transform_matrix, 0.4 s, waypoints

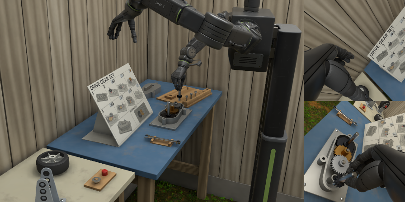R 366 -223 134, -1 -1 -100, 38 92 -2, 5, tips 12 29 104, 20 47 105, 6 46 106, -9 36 47, -18 35 43. L 513 319 503, 0 0 -100, -90 43 0, 81, tips 13 10 103, 18 -89 104, 3 -90 105, -11 -90 102, -24 -88 86. Base. Camera 133 1606 782, 19 -91 -37, -98 -21 2
right matrix: -0.923 0.385 -0.008 0.366 0.385 0.923 -0.013 -0.223 0.002 -0.015 -1.000 0.134; gripper: 0.005; thumb: 0.012 0.029 0.104; index: 0.020 0.047 0.105; middle: 0.006 0.046 0.106; ring: -0.009 0.036 0.047; little: -0.018 0.035 0.043
left matrix: -0.431 -0.902 -0.001 0.513 -0.902 0.431 -0.003 0.319 0.004 0.000 -1.000 0.503; gripper: 0.081; thumb: 0.013 0.010 0.103; index: 0.018 -0.089 0.104; middle: 0.003 -0.090 0.105; ring: -0.011 -0.090 0.102; little: -0.024 -0.088 0.086
base: 0.000 0.000 0.000

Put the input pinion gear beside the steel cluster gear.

right matrix: -0.925 0.380 -0.006 0.366 0.380 0.925 -0.009 -0.206 0.002 -0.011 -1.000 0.136; gripper: 0.000; thumb: 0.011 0.032 0.104; index: 0.019 0.046 0.105; middle: 0.005 0.043 0.105; ring: -0.008 0.035 0.050; little: -0.018 0.034 0.045
left matrix: -0.431 -0.902 -0.001 0.512 -0.902 0.431 -0.004 0.319 0.004 -0.001 -1.000 0.503
base: -0.001 -0.001 0.001
